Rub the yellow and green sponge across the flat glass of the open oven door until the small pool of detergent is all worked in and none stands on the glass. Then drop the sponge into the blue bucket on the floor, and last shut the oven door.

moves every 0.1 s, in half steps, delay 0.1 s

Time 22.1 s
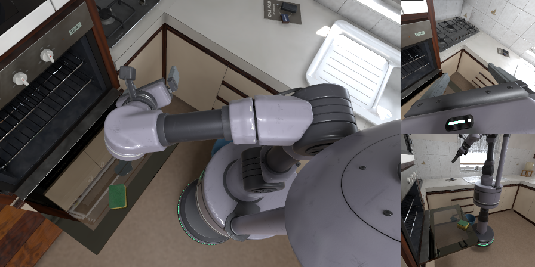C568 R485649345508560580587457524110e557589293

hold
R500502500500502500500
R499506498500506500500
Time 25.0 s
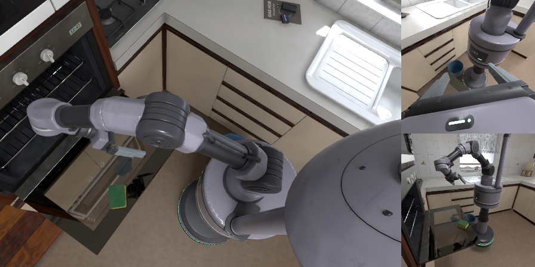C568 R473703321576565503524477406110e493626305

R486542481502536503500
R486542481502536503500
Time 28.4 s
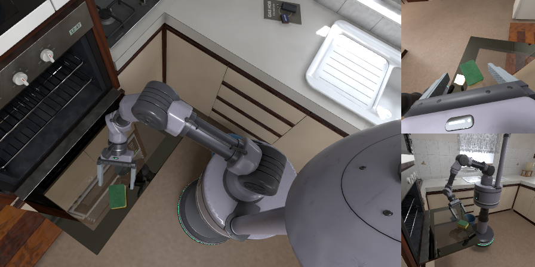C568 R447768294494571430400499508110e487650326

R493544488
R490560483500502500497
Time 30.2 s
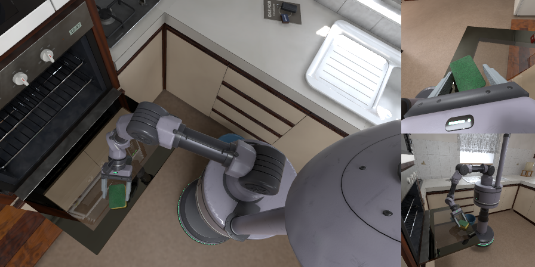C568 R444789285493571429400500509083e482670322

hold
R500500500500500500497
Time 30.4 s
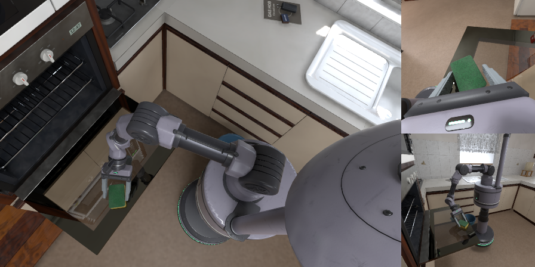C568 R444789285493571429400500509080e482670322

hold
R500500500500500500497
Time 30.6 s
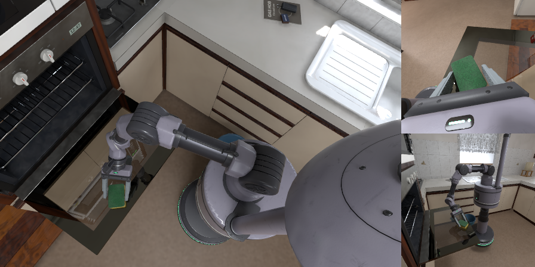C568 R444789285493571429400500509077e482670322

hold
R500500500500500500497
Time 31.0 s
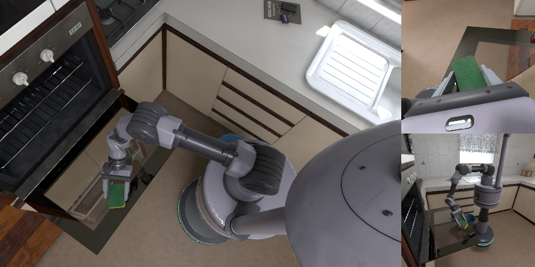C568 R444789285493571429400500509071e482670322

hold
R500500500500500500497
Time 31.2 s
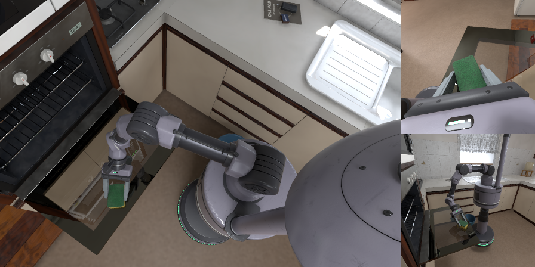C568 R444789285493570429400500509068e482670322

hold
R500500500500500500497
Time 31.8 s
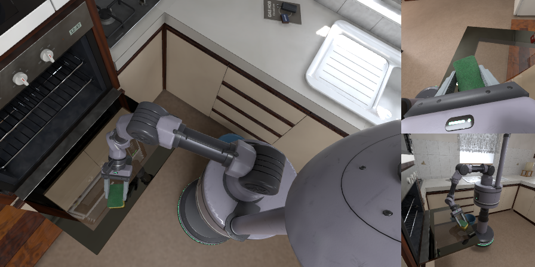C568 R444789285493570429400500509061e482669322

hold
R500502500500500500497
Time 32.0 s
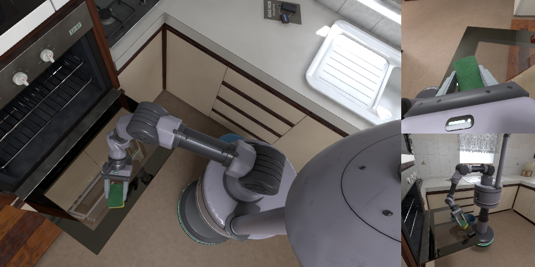C568 R444789285493570429400500509059e482669322

hold
R500500500500500500497
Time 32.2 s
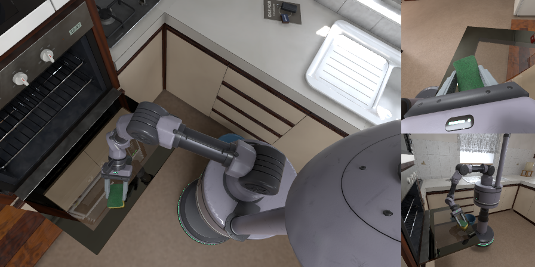C568 R444789285493570429400500509058e482670322

hold
R500500500502500499497
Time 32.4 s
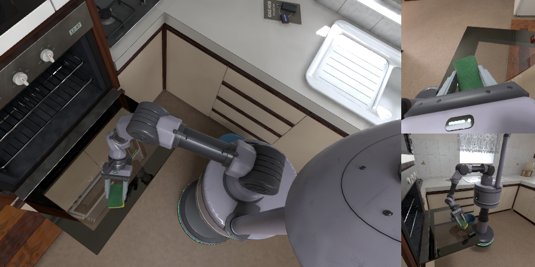C568 R444789285493570429400500509056e482670322

hold
R500502500500500500497
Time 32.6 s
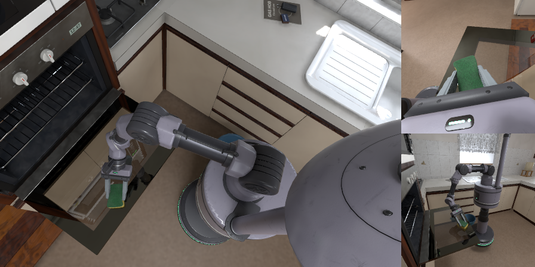C568 R444789285494571430400500509055e482669321

hold
R500500500
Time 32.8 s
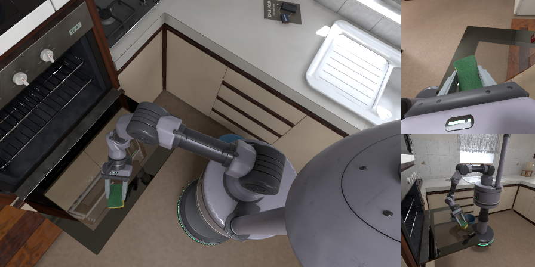C568 R444789285493571430400500509054e482669321

hold
R500500500500500500497
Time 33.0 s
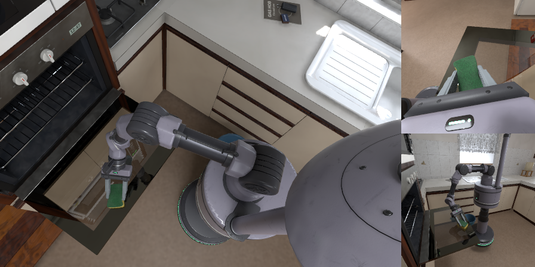C568 R444789285493571430400500509054e482669321

hold
R496502505500502500500
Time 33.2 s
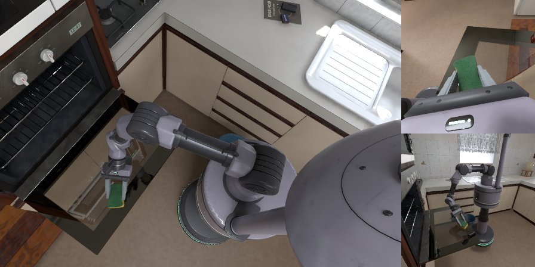C568 R444789285493571430400500509052e482669321

R492504513500506500500
R482504530500512500500
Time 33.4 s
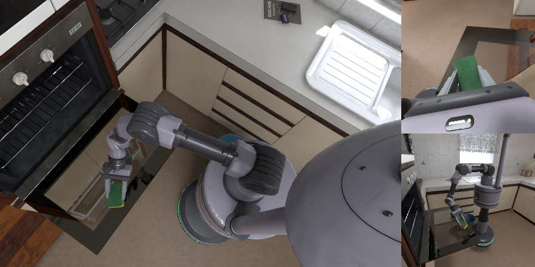C568 R443789286493571430401500510052e482670322

R474504546500518500500
R471504558501524502500
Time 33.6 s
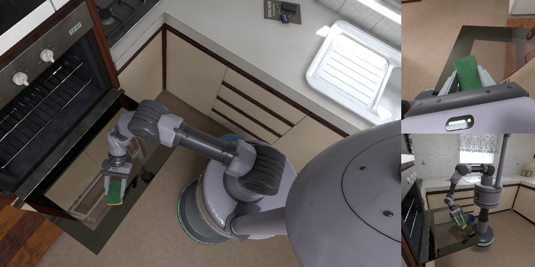C568 R441789290489570430401500516052e482670324

R473504564501526502500
R484504563500522500500
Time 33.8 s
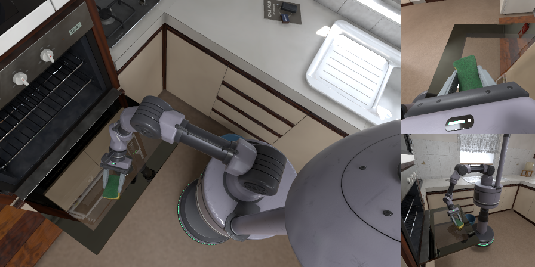C568 R438790296482570431403500525052e484671327

R499504560502516499500
R513502555503512500500
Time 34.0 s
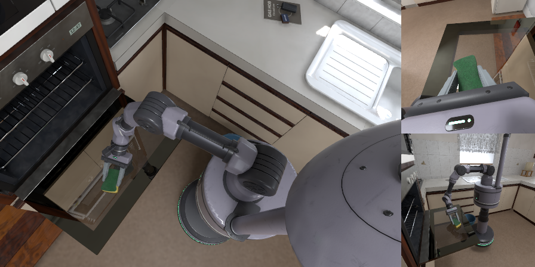C568 R437790303478570432405500532053e485672331

R525502551501510502500
R529502550500508500500
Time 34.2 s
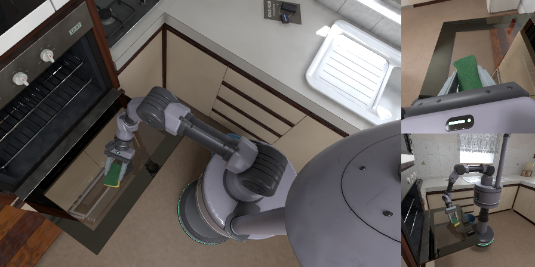C568 R439790309474571434407500536052e487671335

R529502550502506499500
R528502549502506499500
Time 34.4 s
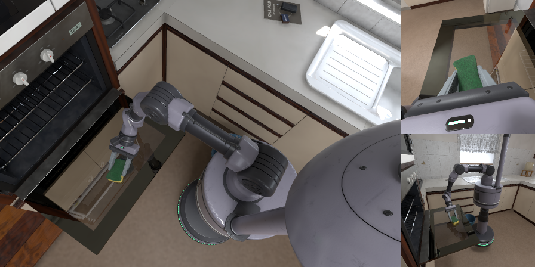C568 R443790316472570435408499539052e491670341

R531502549502508499500
R531500549500508500500
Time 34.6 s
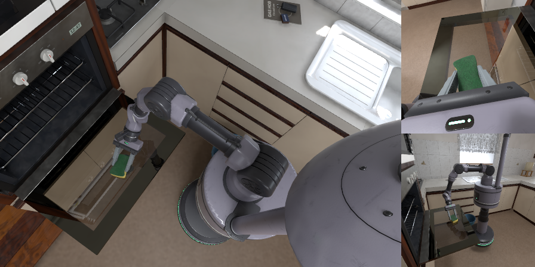C568 R445790319471571435409500541052e492670342

R531500549500506500500
R531502549500506497500
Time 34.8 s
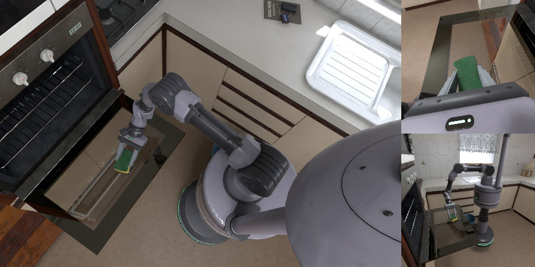C568 R448790325469570436410499544052e495670346

R530502548502506499500
R530502548502506499500
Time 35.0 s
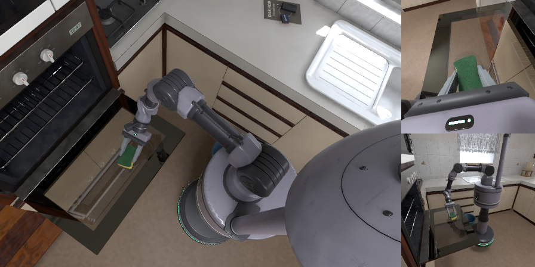C568 R452790330467571437411500546052e498670350

R525502548500506500500
R511502546500506500500
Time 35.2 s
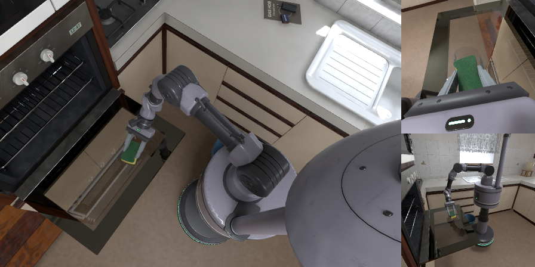C568 R455790336466571438412500548052e501669353

R494502539502504499500
R472502516502502499500
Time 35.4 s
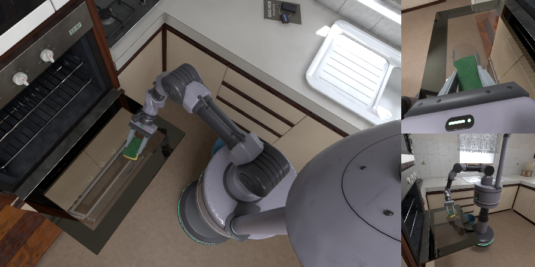C568 R455790341464570439413500550052e504671356

R456504490
R450504462
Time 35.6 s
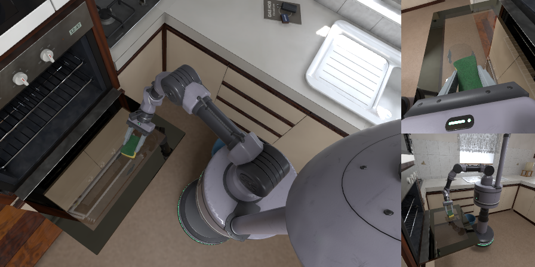C568 R452790341464571439413500550052e503672355

R452502441500502500500
R452500428
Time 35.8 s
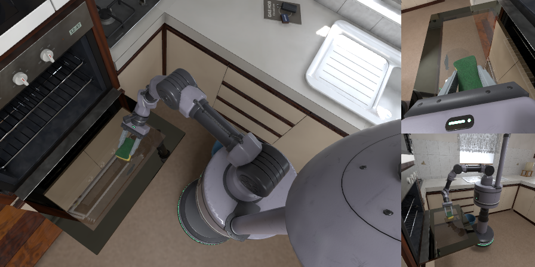C568 R446790336465571439413500550053e500673352

R453500425
R453502425
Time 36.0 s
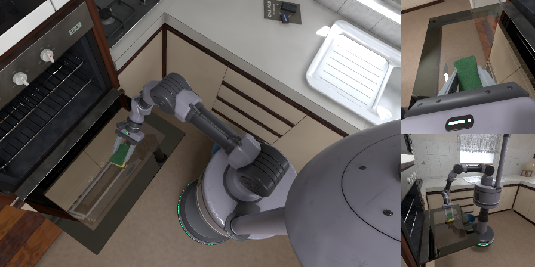C568 R441790328465571439414500550052e496672348

R456502426
R461500427
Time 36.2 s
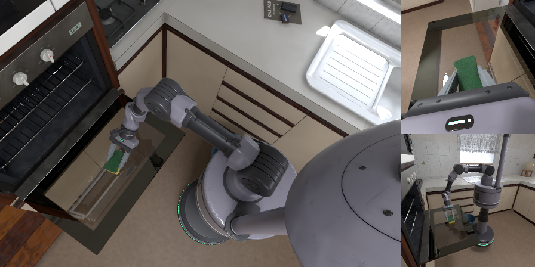C568 R436790320465571439414500551052e492671342

R474500430
R498500437
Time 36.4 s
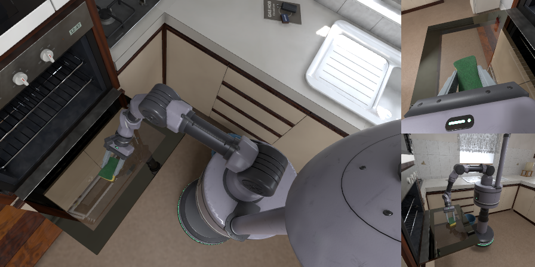C568 R432790312465571439414500551052e489671337

R524500445
R546500459
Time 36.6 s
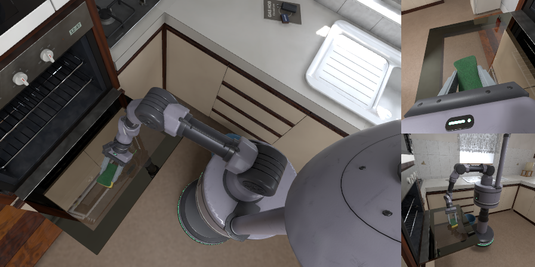C568 R433790306464571439414500551052e487669333

R561498478
R563500508
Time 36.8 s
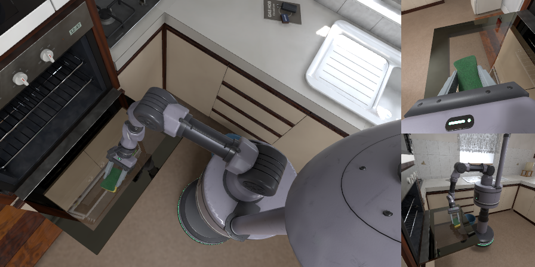C568 R439790302464571440414499551052e486667332

R556500536
R551500557
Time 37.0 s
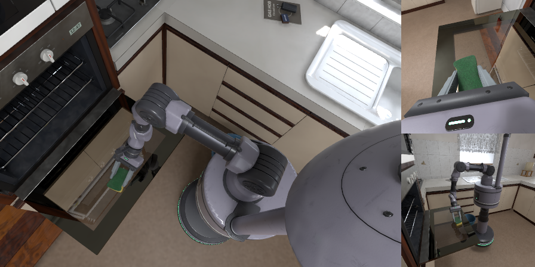C568 R445790304463571440414499551052e488665334

R549502571
R549502573
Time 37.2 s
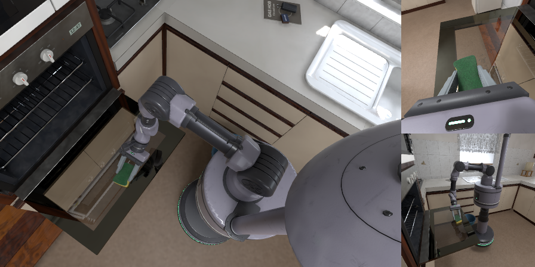C568 R452790313463570439414499551052e493664342

R547502575
R547502577
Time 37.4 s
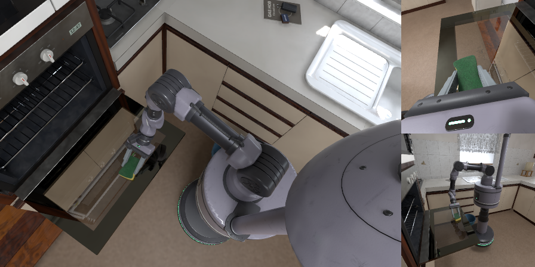C568 R457790321463570439414500551052e498665348

R548502576
R547502575
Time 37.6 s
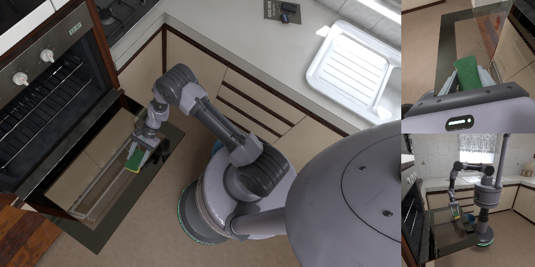C568 R462790329463570439414500551052e503665354

R539502573
R518502569
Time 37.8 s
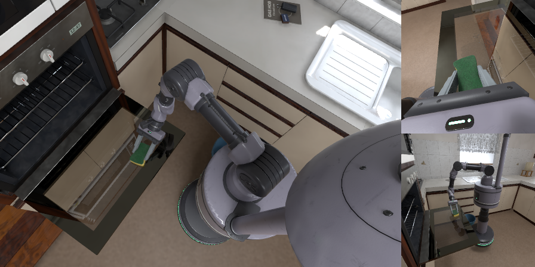C568 R466790337463570439414500551052e507666359

R494504564
R467504556
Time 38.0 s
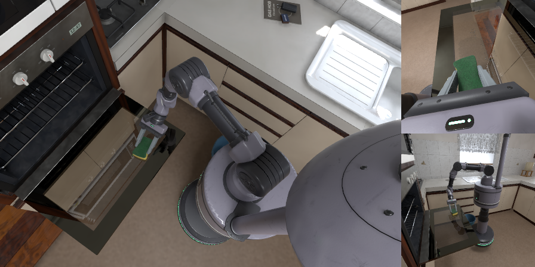C568 R466790343464570439414500551052e509669361

R444504549
R437504529
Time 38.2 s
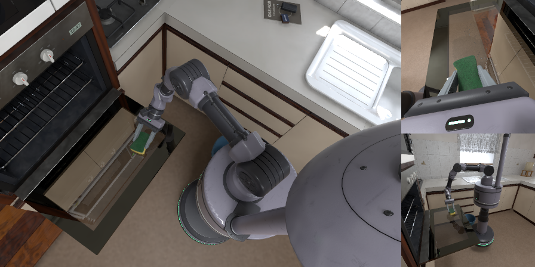C568 R462790347464570438414500550052e509670361

R438504506
R441502477
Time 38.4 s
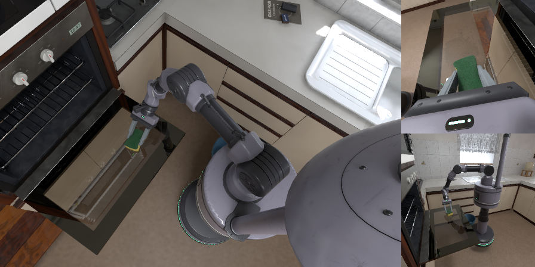C568 R455790350465571438413501550052e508674359

R447502452
R451502437
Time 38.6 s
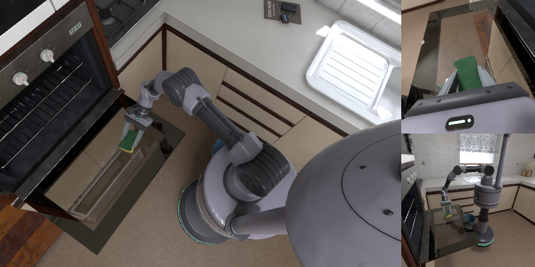C568 R447790344465571439414501550052e502676354

R454502430
R454502427
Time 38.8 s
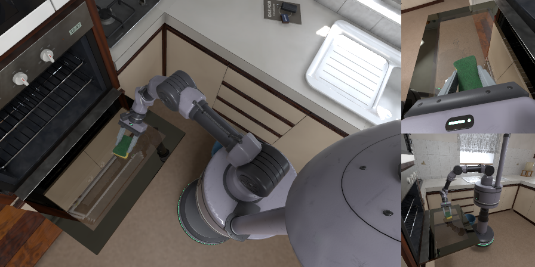C568 R443790339465571439414500550052e500675352

R453502425
R453500425
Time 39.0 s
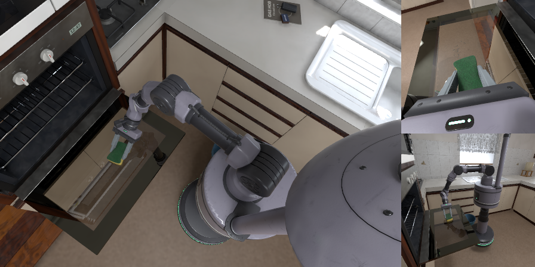C568 R438790331465571439414500551052e496674348

R456500426
R454502427
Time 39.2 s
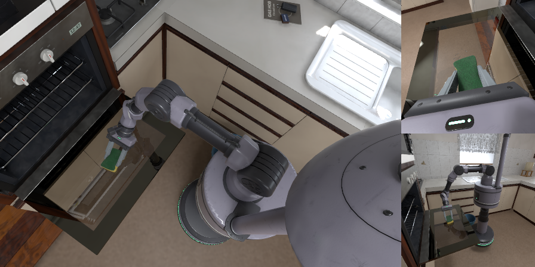C568 R433790323465571439414500551052e492674342

R454500427
R455492429
